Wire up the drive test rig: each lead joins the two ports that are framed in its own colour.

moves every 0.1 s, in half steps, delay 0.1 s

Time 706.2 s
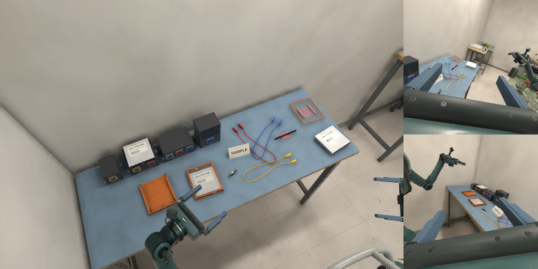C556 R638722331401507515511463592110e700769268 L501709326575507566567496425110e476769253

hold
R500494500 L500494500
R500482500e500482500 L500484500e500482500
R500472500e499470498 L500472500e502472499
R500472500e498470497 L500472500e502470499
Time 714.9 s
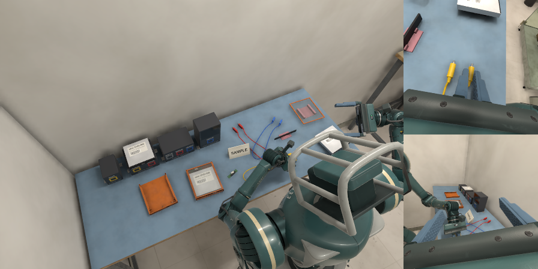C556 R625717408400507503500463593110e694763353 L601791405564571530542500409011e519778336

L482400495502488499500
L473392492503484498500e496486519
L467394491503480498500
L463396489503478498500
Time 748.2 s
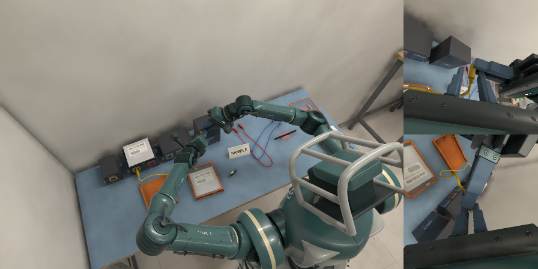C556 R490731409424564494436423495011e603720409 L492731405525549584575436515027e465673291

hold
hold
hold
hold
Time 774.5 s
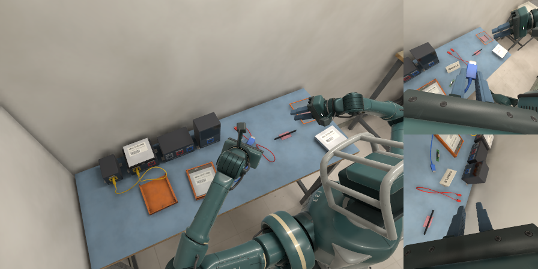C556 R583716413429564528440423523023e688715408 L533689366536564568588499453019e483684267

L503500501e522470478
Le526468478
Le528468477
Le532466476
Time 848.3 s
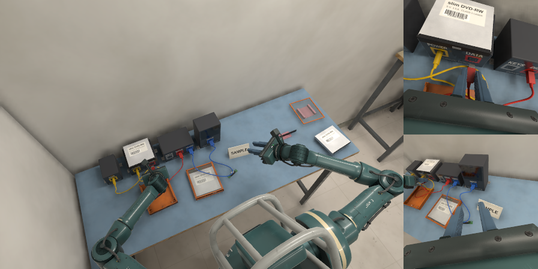C556 R543745395434557549559500580031e648717339 L430784392471571564591501540016e416730290

L495506513
L498512508
L499514503
hold
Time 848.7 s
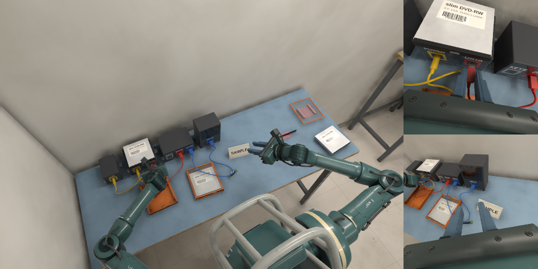C556 R543745395434557549559500580031e648717339 L429786394471571565591501540016e417731291

hold
hold
L498502501
L498502504502498499500
L497502507
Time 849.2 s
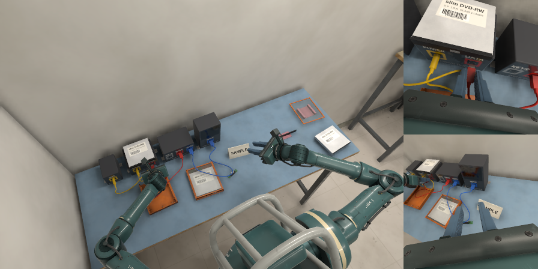C556 R543745395434557549559500580031e648717339 L429787394471570565591500541016e417732291

L497500509
L497500509
L498500508
L497498507500500500500
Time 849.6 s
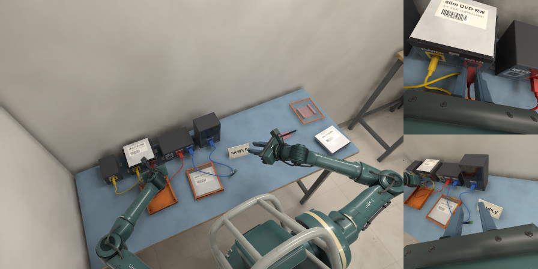C556 R543745395434557549559500580031e648717339 L428787396471571564591500541016e418732293

hold
hold
L495498511
L491498516
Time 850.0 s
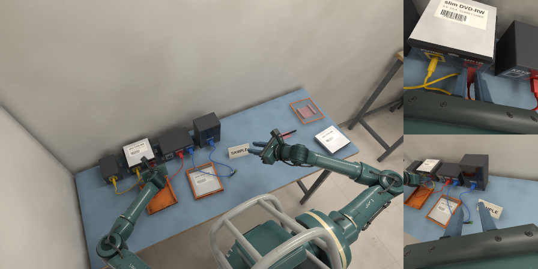C556 R543745395434557549559500580031e648717339 L428787396471571564591500541016e418732293

L491498518
L488498522
L490498521
hold
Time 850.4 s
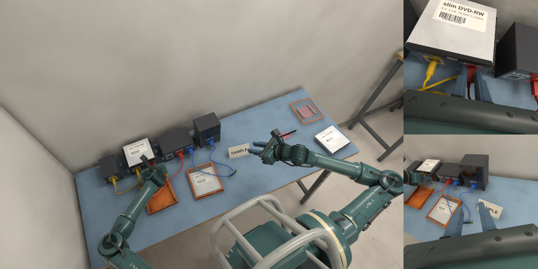C556 R543745394434557549559500580031e648717339 L427787397471572563591500541016e419732294

L490498521
L489498519
L493498514
L496498508
L498498501
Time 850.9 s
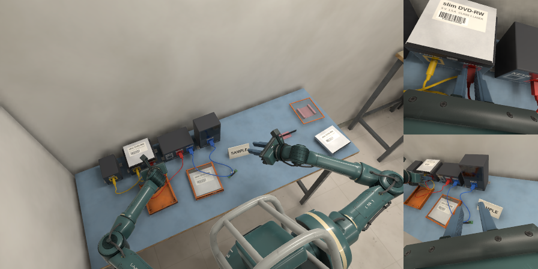C556 R543745395434557549559500580031e648717339 L427787397471572563591500541016e419732294

L501498497
L502498496
hold
hold
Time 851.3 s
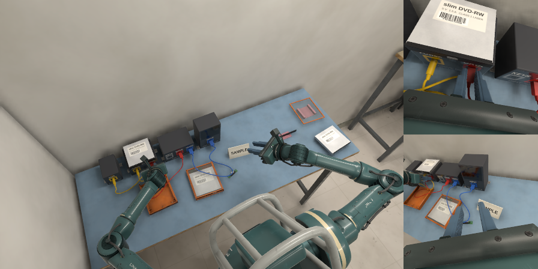C556 R543745395434557549559500580031e648717339 L427787397471571564591500541016e418732293

L500498500
hold
hold
hold
L500500500
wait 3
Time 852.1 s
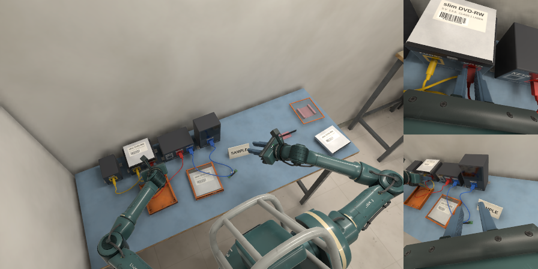C556 R543745395434557549559500580031e648717339 L427787397471571564591500541016e418732293

L500500500500500500515
hold
hold
hold
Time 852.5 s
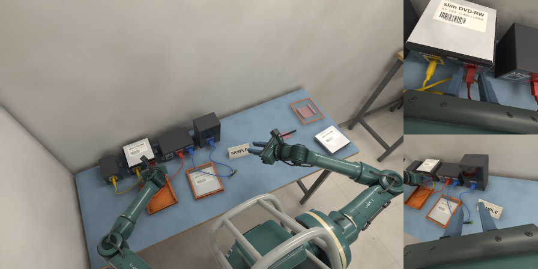C556 R543745395434557549559500580031e648717339 L427787397471571564591500541031e418732293

hold
L503488491
L509470474
L516448460
L522432451
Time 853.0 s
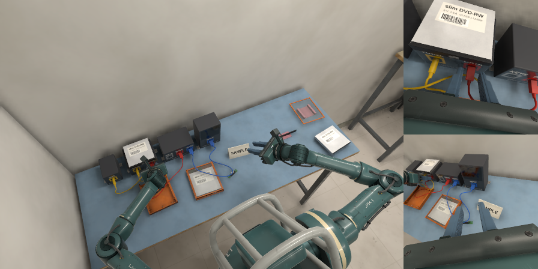C556 R543745395434557549559500580031e648717339 L429783394471571564591500541031e415730290

L523422448
L522422447
L520430455e480464475
L515448466
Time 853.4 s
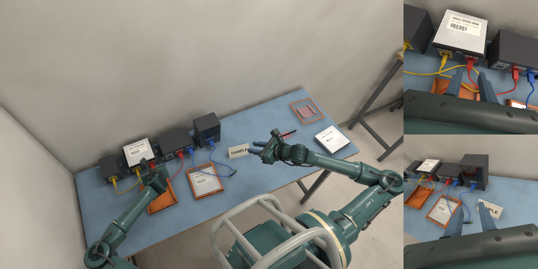C556 R543745395434557549559500580031e648717339 L434768383471570565591500541031e410723283

L508470480
L503488491
hold
hold
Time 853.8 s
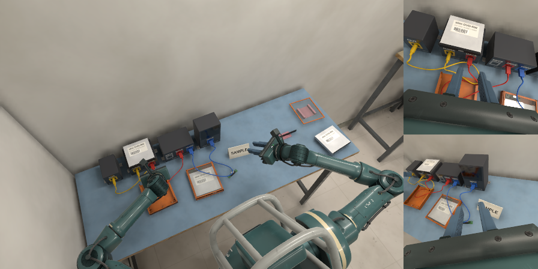C556 R543745395434557549559500580031e648717339 L435762379471571564591500541031e410721282

hold
hold
L501500502
hold
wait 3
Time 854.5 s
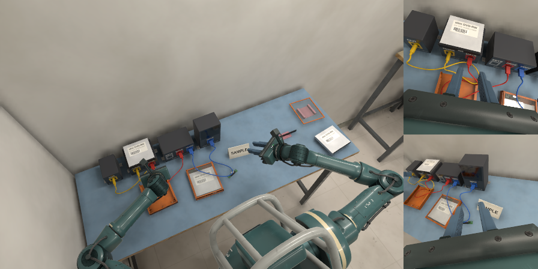C556 R543745395434557549559500580031e648717339 L435762380471571564591500541031e410721282

hold
hold
hold
hold
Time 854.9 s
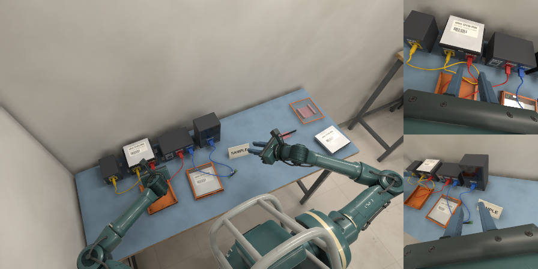C556 R543745395434557549559500580031e648717339 L435762380471571564591500541031e410721282

hold
hold
hold
hold
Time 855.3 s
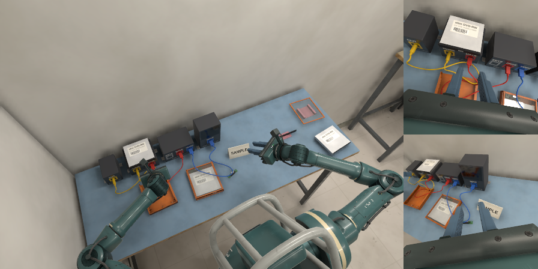C556 R543745395434557549559500580031e648717339 L435762380471571564591500541031e410721282

done
